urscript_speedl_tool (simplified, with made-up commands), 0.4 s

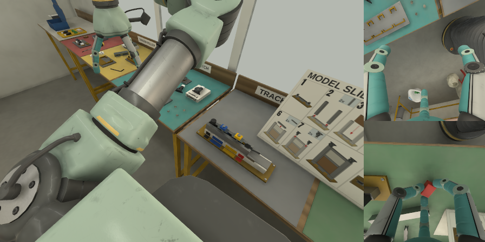R 572 488 -56, 0 100 0, -30 0 95, 28, tips 0 -9 147, 25 14 147, -24 14 147. L -184 223 455, 0 100 0, 80 0 -61, 142, tips 0 82 147, 71 -41 147, -71 -41 147. Base. Camera 1326, 0 73 68, 100 0 0

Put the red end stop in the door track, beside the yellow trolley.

right: speedl(in_tool([0.000, 0.000, 0.000, 0.00, 0.00, 0.00]), a=5)
right: rq_move(242)
right: set_thumb([0.000, 0.017, -0.012])
right: set_index([-0.031, -0.018, -0.012])
right: set_middle([0.032, -0.018, -0.013])
left: speedl(in_tool([0.000, 0.000, 0.000, 0.00, 0.00, 0.00]), a=5)
left: rq_move(0)
left: set_thumb([0.000, 0.000, 0.000])
left: set_index([0.000, 0.000, 0.000])
left: set_middle([0.000, 0.000, 0.000])
set_base([0.000, 0.000, 0.000])
